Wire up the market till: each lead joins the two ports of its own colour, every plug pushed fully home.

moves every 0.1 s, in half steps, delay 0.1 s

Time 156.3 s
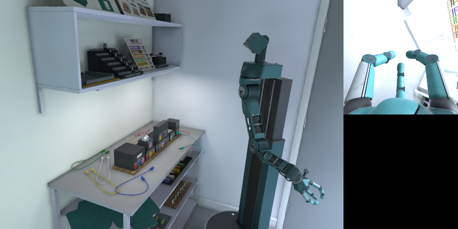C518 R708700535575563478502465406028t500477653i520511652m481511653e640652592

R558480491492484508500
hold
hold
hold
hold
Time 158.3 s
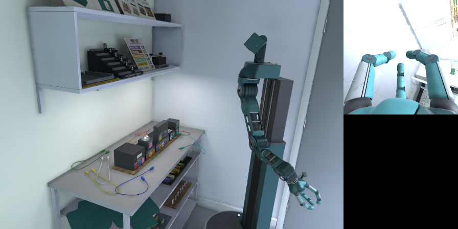C518 R684698518566564462485462409028t500477653i520511652m481511653e632647588

B500500439
R498500502 B500500436
B500500433
B500500430
R500500500500502500500 B500500427
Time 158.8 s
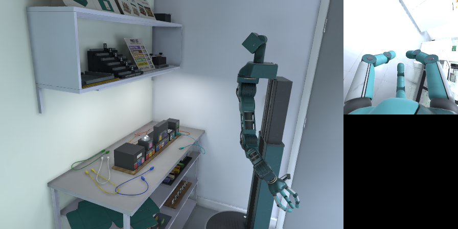C518 R653698511555564447464462415028t500477653i520511652m481511653e620647592

B500500425
B500500422
R500498500 B500500420
B500500419
B500500418
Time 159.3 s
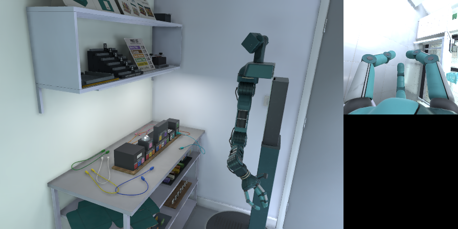C518 R615698513537564433440462430028t500477653i520511652m481511653e607648600

B500500416
B500500415
B500500414
B500500414
B500500413
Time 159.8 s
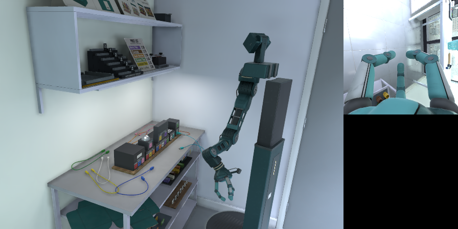C518 R572698531511564424419462456028t500477653i520511652m481511653e594648616

B500500414
B500500414
B500500415
B500500417
B500500418
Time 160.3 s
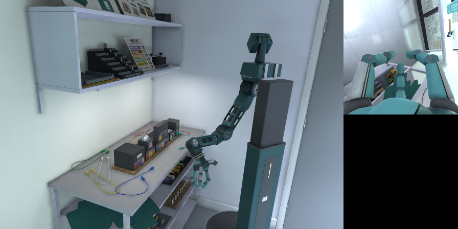C518 R543698556488564424410462481028t500477653i520511652m481511653e589648629

B500500419
B500500421
B500500423
B500500425
B500500429
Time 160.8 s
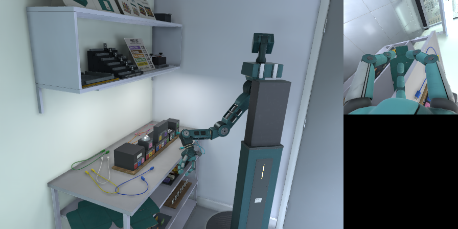C518 R520698593464564432408462512028t500477653i520511652m481511653e589648649

B500500431
B500500434
B500500437
B500500440
B500500444
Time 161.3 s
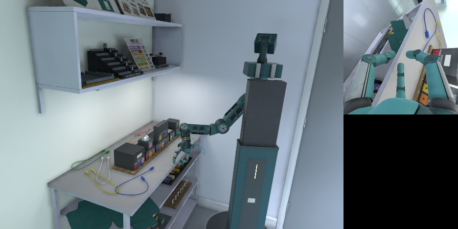C518 R513698621450564442413462532028t500477653i520511652m481511653e592648659

B500500448
R500500498 B500500452
B500500456
B500500460
B500500464
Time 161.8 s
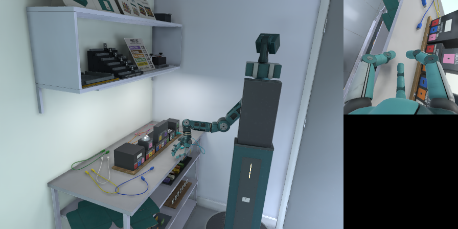C518 R511698645440564453421462548028t500477653i520511652m481511653e596648668

B500500469
B500500474
B500500478
R500500498 B500500483
R500500498500498500500 B500500488
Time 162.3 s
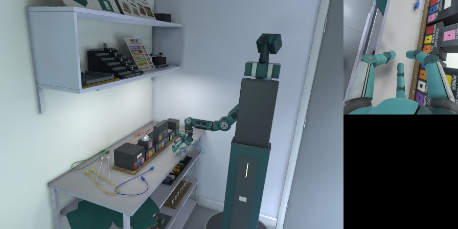C518 R513698659435564459427462556028t500477653i520511652m481511653e600648673

R500500498 B500500492
B501500496
B510500499
B525500500
B539500500
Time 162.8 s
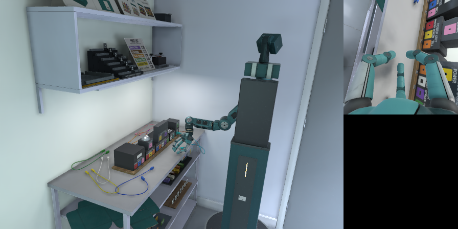C518 R514698663435565460427462557028t500477653i520511652m481511653e601647676

B546500500
B545500499
B537500499
B521500500
hold
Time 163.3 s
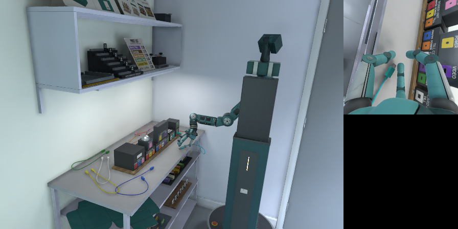C518 R523698686434564460428462557028t500477653i520511652m481511653e610647696

hold
hold
hold
hold
hold
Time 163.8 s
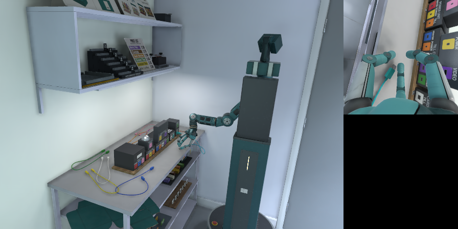C518 R523698684435564460427462557028t500477653i520511652m481511653e610647698

hold
hold
R504504510504496494500
R510508528508494488500
R511508534508492486500
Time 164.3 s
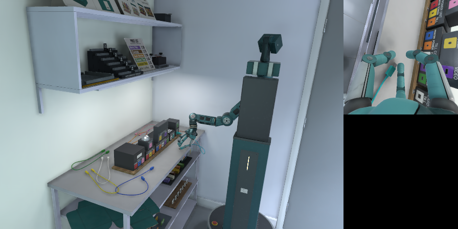C518 R524699686437567460425463555028t500477653i520511652m481511653e609647698

R509510532508492488500
R508518526506496492500
R508522518502498496500
R510514504
R512504492
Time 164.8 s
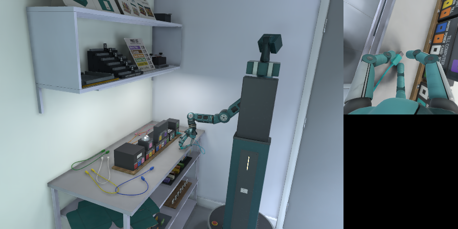C518 R526703693445573461420466550028t500477653i520511652m481511653e605642702

R512502484
R510500484
R504504492
R498508502
R496506504
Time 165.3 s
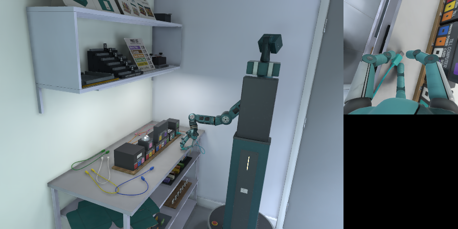C518 R528704691444573461420466550028t500477653i520511652m481511653e608645700

hold
hold
hold
R502504502500490500500
R504506504500480500500t500503500i498499500m503499500
R504506504500484500500t500504500i496498500m504497500
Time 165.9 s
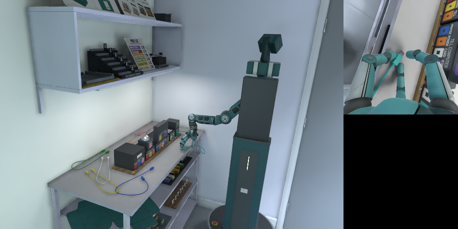C518 R528705691445573459419466547028t500479652i520511652m481511653e606643701

Rt500504500m504497500
Rt500503501i496498500m504498500
Rt500498501i496498500m499500500
Rt500501499i497498498m504498498
Rt500504497i494496496m508495495
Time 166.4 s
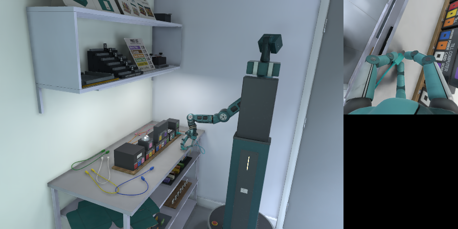C518 R529705692448573455416466541018t500484653i515509653m484509653e604641702

Rt500507497i491495495m512493494
Rt500507497i493496496
Ri496498498m510494495
R500502502t500505498i501500500m508495496
Rt500503499i505503503m504497498
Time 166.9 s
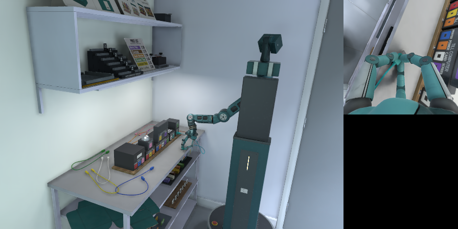C518 R529705691448573455416466541009t500484651i506503647m486508652e604641702

R502502502i504502502m506497498
Rt500505498i501501501m507496497
Ri498499499m509495496
Rt500506497i497498498m510494495
Rt500507497i497498498
R500498500
R500490500
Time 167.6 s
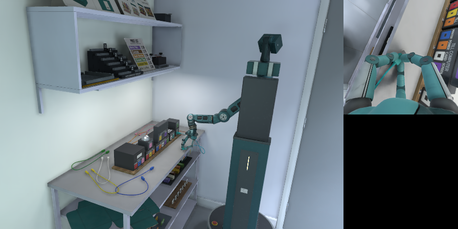C518 R529705692448573455416466541010t500485651i507504648m486508652e604641702

R500478500t500505498i501501501m508495496
R500468500t500503499i504503503m505497498
R500456500t500502499i505503503m504498498
R500452500
R502468500
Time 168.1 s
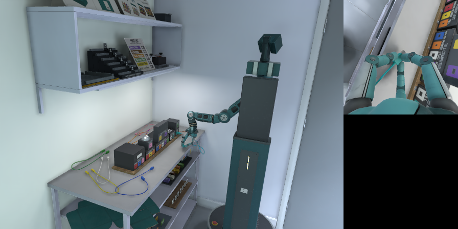C518 R529697692448573456416466541013t500484652i510506650m485508652e606643702

hold
hold
hold
hold
hold
R496500512500516500500
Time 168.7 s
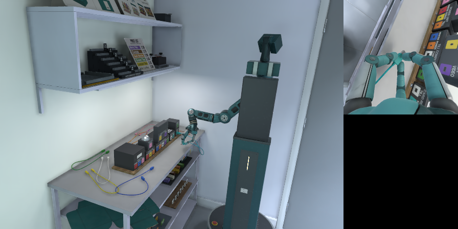C518 R529694692448573455416466541014t500484652i511506650m485508652e606643702

R494500526500532498500
R494500530500536498500
R494500530500536498500
R494502530500538500500
R494502530498538500500
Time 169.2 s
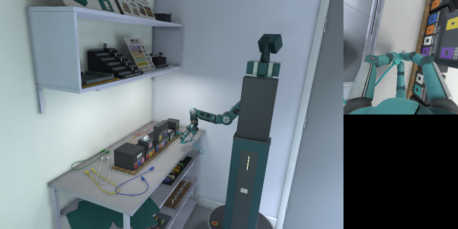C518 R527694699439574472431467564014t500484652i511506650m485508652e612648701

R494500530498538498500
R492500530500536498500
R494500530500536500500
R494500530500536500500
R494500528500536500500
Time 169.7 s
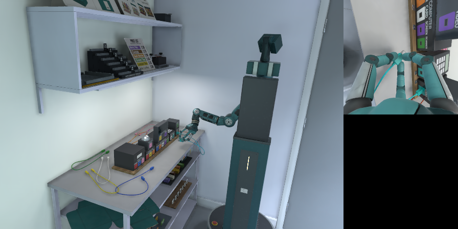C518 R525695707434575492454468583014t500484652i511506650m485508652e616650701

R494500528500538500500
R494498528500538500500m503497499
R492500530500536498500
R492500530500536498500m503497498
R492500530500536500500m504497498
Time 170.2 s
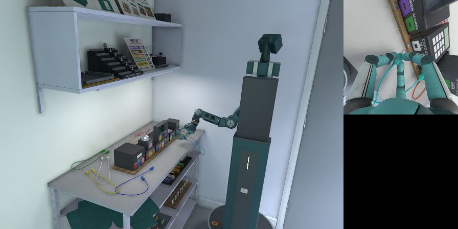C518 R523695717437576517489469594014t500484652i511506650m485509653e618652699

R489502532500536500500
R485504534500538500500
R481506534500538500500m503497498
R479506532500534500500m503497498
R486502522500520500500t500503499m504496498
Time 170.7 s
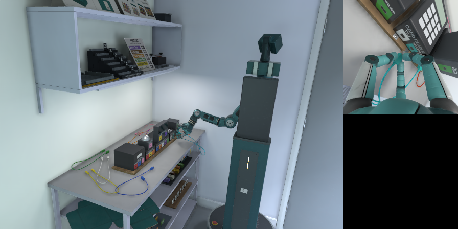C518 R520696726446576536519469593014t500484652i511506650m485509652e616651698

Rm503496498
Rm503496498
Rm503497498
R500500500m503496498
R494500502500500498500m503496499
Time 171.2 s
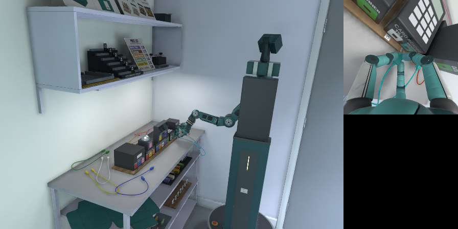C518 R518696729449576541527469591014t500484652i511506650m485509652e614650699

R486500504504502494500m503496499
R482500506506504492500m503496498
R486498504m503496498
R492498502m503496498
R496498502m503496498
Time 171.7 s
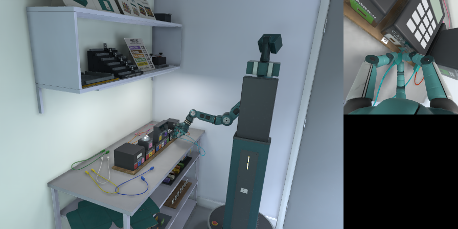C518 R515696730453577544528466590014t500484652i511506650m485509652e609646699

R498500500m503496498
R496500498m503496498
R496500498500496500500m503496498
R500502502502488502500m504496498
R502502506504480504500t500503498i500500499m505495497
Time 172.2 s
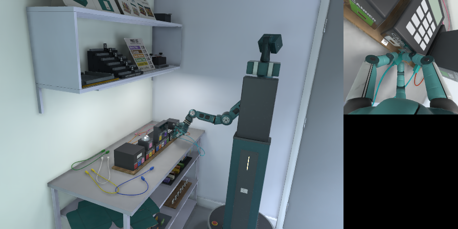C518 R514696730453577543527466590014t500484652i511506650m485509652e608646699

R502502508504476506500t500502499i501500500m504496498
R502502508502476506500t500503499m504496498
R502504508502478506500m503496498
R500502506502482504500i499500500m504495498
R498502504502490502500t500504498i498499499m506495497
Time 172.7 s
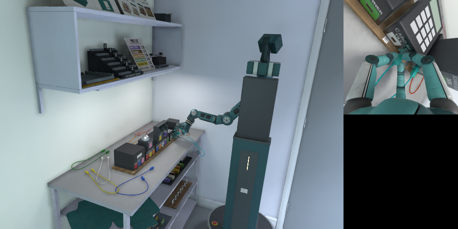C518 R515697731441573535510464593014t500484652i511506650m485509652e611647702

Rt500505498i497498499m507494497
R498500502t500506497i497498498m508494496
Rt500507497i496498498m509493496
Rt500510495i493496496m513491493
R496502502t500514493i490494494m518488489
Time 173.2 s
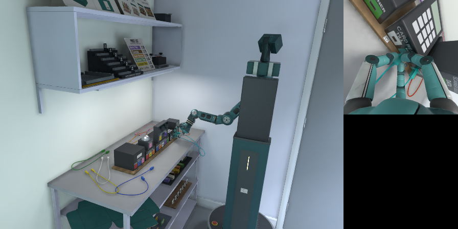C518 R515697732439572532506463593011t500484651i508504648m485508652e611647703

R494502502498500500500m518488489
R494500502492500504500t500515493m518488489
R494496502490500506500m518487489
R494494504i497498498m519487488
R494496506502500500500m518487489
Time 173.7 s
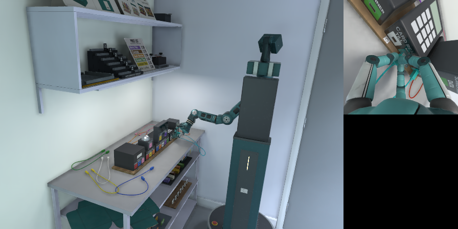C518 R515697732438573529506468594005t500485651i501501644m486508652e611646704

R492500506510500496500i498499499m518487489
R492504504514500494500t500515492m518487488
R490506502514502494500m518487488
R488504500512502496500m518487488
R488500500m518486488
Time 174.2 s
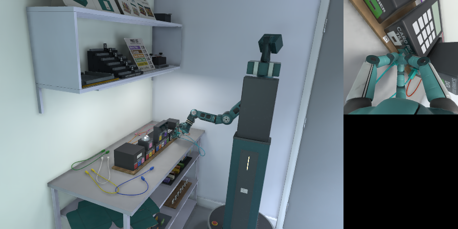C518 R514697732440572534505460592004t500485651i501500644m486508652e610646703

R488498504496500502500m518486488
R488494508488500506500m518486489
R490494510490500508500i499499500m518486489
R492500506m518486488
R492502506502500500500m518486488
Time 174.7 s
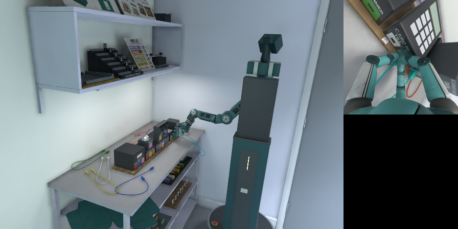C518 R514696732439573531505464593004t500486651i501500644m486508652e610646704

Rm518486488
Rm518486489
Rm518486489
Rm518485488
Rm518485488
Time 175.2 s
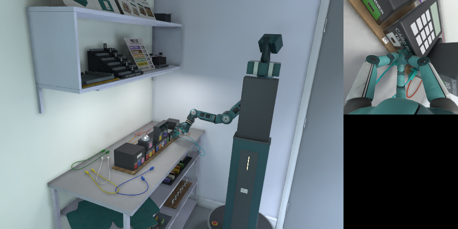C518 R514697732439573532505464593004t500486651i501500644m486508652e610645704

Rm518485488
R492502506t500522487i491495494m527480480
R492504508t500526483i486492489m532478474
R490504510t500527482i485492488m532477472
R486504510i486492489m532477473
R486502510i488493491m532477473
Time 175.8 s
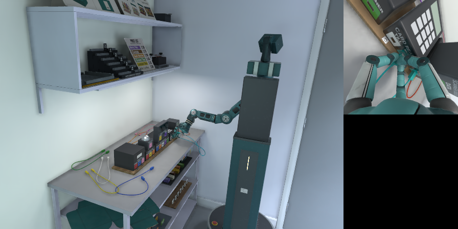C518 R514697732439573532505464593004t500486651i499499642m486508652e609645704

Ri491495494m532477472
Ri493497497m532477472
Rt499527482i496498499m532476471
Rt499527482i497499501m532476471
Rt499527482i498499501m532476471
R484500510t499527482i498499502m532475471
R482500514t499527481i498500502m532475470
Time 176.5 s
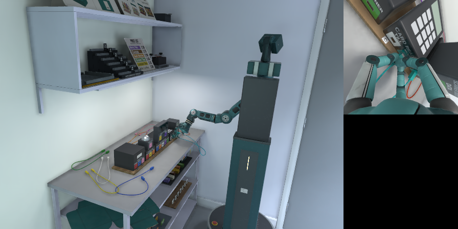C518 R513697732439573531505464593007t500486651i495497639m486508652e609644704

R480500514t499528481i499500503m532475470
Rt500525484i491495493m533481473
hold
R482500514
hold
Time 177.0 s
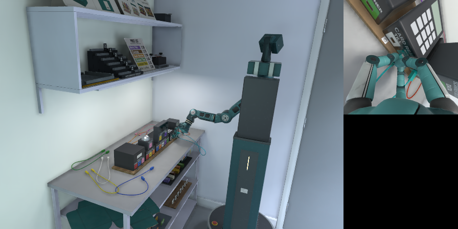C518 R513697733440573531504464593008t500486651i494496638m486508651e608644705

R480498514
R478498518i495497497
hold
Ri500500502
hold
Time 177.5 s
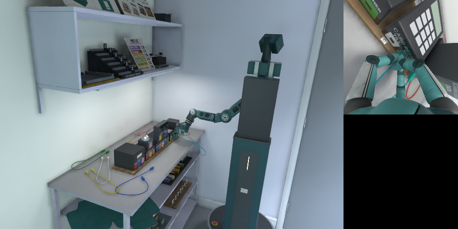C518 R513697733440574531504464593013t500486650i487493633m486508651e607643705

hold
hold
R476498518
R474496520
R474496520
hold
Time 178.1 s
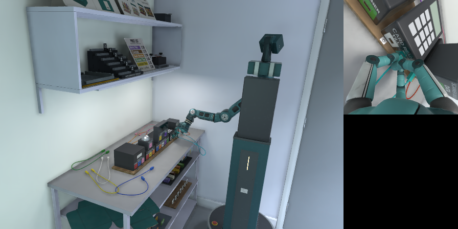C518 R512697734440573531504464593013t500486651i487492633m486508651e607642705

hold
hold
R478498516
Rt500520489i501501502m526485482
R488500506t500507497i500500501m510494495
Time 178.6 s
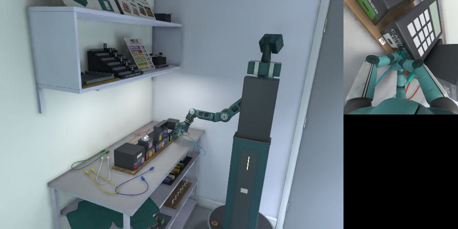C518 R512697734440574531504464593013t500486651i487492633m486508651e606642706

R498500498t500499500i501500500m500500501
R500502498t500499500i501501500m499500500
R500502498t500498499i502501500m499500499
R506502496t500498500i503502501m499500499
R512500492t500496500i506503503m498501499
